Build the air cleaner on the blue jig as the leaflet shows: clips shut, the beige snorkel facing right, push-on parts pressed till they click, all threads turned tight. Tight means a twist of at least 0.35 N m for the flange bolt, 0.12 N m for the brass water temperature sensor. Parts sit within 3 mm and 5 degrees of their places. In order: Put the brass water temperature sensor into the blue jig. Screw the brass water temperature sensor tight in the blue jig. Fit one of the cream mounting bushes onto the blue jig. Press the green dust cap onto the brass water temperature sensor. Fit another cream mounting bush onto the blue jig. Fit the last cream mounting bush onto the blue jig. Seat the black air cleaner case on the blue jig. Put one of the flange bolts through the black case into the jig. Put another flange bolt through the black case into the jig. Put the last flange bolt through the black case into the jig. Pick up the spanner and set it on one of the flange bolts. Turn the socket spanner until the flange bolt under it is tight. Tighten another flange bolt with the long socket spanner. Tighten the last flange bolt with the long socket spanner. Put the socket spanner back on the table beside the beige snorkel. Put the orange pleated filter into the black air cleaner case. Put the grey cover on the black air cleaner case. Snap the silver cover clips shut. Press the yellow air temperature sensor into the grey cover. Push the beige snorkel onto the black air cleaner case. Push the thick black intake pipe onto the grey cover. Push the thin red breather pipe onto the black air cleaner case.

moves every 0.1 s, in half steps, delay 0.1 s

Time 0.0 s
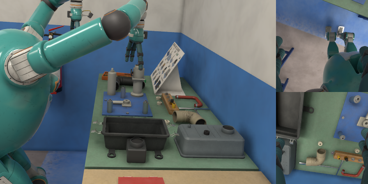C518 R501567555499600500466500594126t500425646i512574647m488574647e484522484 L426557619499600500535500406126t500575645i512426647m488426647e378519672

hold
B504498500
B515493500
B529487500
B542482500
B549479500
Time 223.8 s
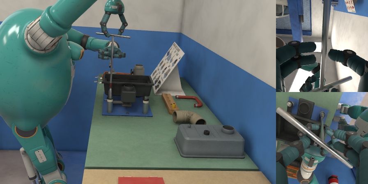C518 R475541583499600500414500448040t500471645i512528647m488528647e473483509 L473569584505499400600500506018t500518629i512483630m488483631e423573699

R503482506500382500500
R503482506500380500500e519518509
R500490506499382499500e517516511
R499496507500382500500e523524513
R497498506500382500500
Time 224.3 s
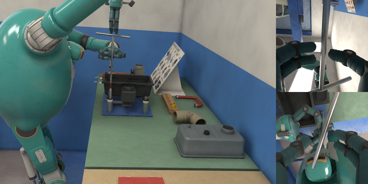C518 R476537585499600500509500400040t500471645i512528647m488528647e479488511 L473569584505499400600500505018t500518629i512483630m488483631e423574700

R496500504500380500500e520524511
R496502504500382500500
R494502503500382500500
R493500502500380500500e517526511
R494502500500382500500
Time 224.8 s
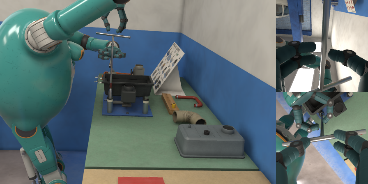C518 R475537586499600500594501465040t500471645i512528647m488528647e485496514 L473569584505499400600500505018t500518629i512483630m488483631e423573700

R494506500500382500500
R496516499500390500500e520532508
R496526499500430500500e508514497
R499536499500476500500e498502490
R500524500e495496490
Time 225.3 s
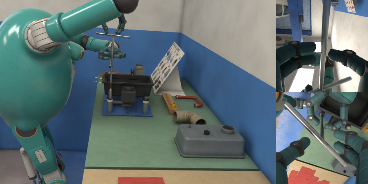C518 R474540586499600500583500556040t500471645i512528647m488528647e489503516 L473569584505499400600500505018t500518629i512483630m488483631e423574700

R500508500
hold
hold
hold
hold
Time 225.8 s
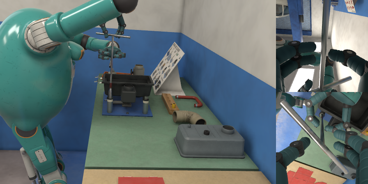C518 R474543586500600501582500558040t500471645i512528647m488528647e488502515 L473569584505499400600500505018t500518629i512483630m488483631e423573700

R503500500500550500500
R506502503500600500500
R506500503500618500500e481470491
R506500500500618500500
R504500498500618500500
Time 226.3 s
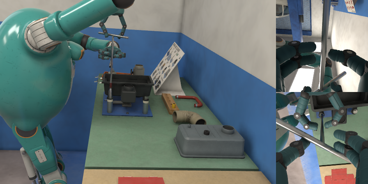C518 R475543586500600500600500492040t500471645i512528647m488528647e486498514 L473569584505499400600500505018t500518629i512483630m488483631e423573699

R506500497500620500500e480472489
R506500497500620500500
R504500496500620500500
R503500494500620500500e477472489
R501500493500618500500
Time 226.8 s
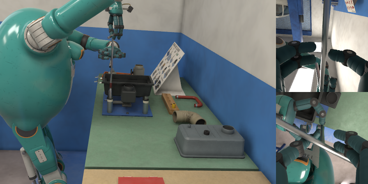C518 R476544585499600500535500406040t500471645i512528647m488528647e481492512 L473569584505499400600500505018t500518629i512483630m488483631e423573699

R498500493500620500500
R498500493500620500500e474472492
R498500496500620500500
R496498496500620500500
R496498496500620500500
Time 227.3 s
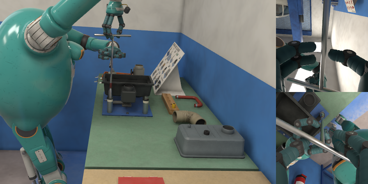C518 R476544584499600500431499427040t500471645i512528647m488528647e474484509 L473569584505499400600500505018t500518629i512483630m488483631e423573699

R497498497500604500500e476474499
R499492499500522500500
R501482501499430499500
R506478503500388500500e519518504
R506480505500380500500e519518504
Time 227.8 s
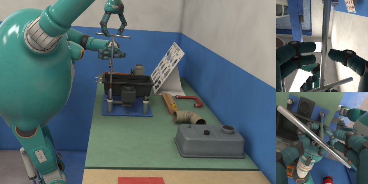C518 R475541583500600500419500441040t500471645i512528647m488528647e472481509 L473569584505499400600500505018t500518629i512483630m488483631e423573699

R503482506500380500500e520520505
R502484504500382500500e521522506
R500490506500382500500e521522509
R502498507500380500500e527528515
R499498507500382500500
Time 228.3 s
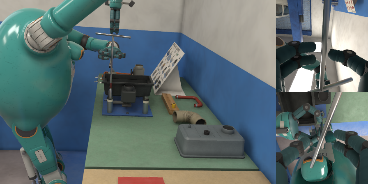C518 R476537584499600500507500400040t500471645i512528647m488528647e477487511 L473569584505499400600500505018t500518629i512483630m488483631e423574699

R496500504500384500500e520524511
R494500503500380500500
R494500503500382500500
R494504503500382500500e520526511
R496502502500382500500
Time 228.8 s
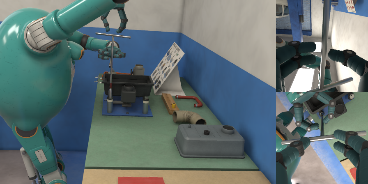C518 R475537586499600500596501472040t500471645i512528647m488528647e484494514 L473569584505499400600500505018t500518629i512483630m488483631e423573699

R493506499500380500500
R493512499500388500500e517530508
R499526499500432500500
R499536499500476500500
R500528500
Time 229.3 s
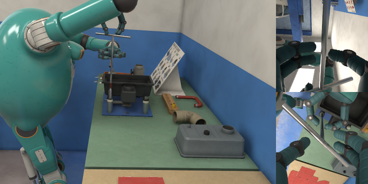C518 R474541586499600500583500556040t500471645i512528647m488528647e488502516 L473569584505499400600500505018t500518629i512483630m488483631e423573699

hold
hold
hold
R501500501500550500500
R504500501500600500500
R507500501500618500500e483470489
